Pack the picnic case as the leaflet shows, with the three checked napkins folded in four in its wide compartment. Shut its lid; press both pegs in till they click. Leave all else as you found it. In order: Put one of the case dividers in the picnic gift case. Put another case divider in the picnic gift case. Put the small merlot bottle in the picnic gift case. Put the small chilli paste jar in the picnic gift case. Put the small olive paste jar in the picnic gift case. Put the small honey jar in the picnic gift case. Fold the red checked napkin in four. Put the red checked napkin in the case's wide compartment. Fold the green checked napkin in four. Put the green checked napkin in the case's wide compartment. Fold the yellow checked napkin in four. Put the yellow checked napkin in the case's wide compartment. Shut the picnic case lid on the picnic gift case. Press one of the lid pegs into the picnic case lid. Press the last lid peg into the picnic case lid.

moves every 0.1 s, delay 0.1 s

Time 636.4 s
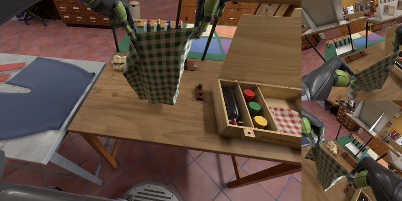C550 R531539350487599501487497599000t513540624i517550625m507545563r490543556l478542551e602517283 L485546357542590490481498402000t515459625i516446626m506455563r490457556l478459551e396529303 E508550

R506504499499514506500 L500493498502497506500
R505504499499513505500 L500495498501497505500
R504503498499510503500 L500495499501498504500
R503500498500506502500 L500496499501499503500
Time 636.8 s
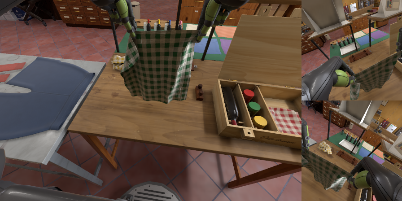C550 R533542350478598503509499600000t514540624i517550625m507545563r490543556l478542551e603517282 L485544357533594494485499401000t515460625i516446626m506455563r490457556l478459551e400525304 E508550

R502499499500503501500
hold
hold
hold
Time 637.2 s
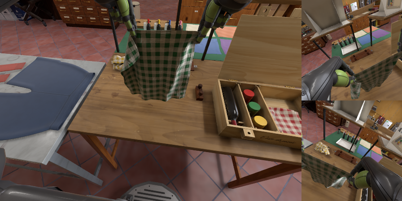C550 R533542350476597504515500599000t514540624i517550625m507545563r490543556l478542551e603517282 L485544357531595495486500401000t515460625i516446626m506455563r490457556l478459551e401524304 E508550

hold
hold
hold
hold
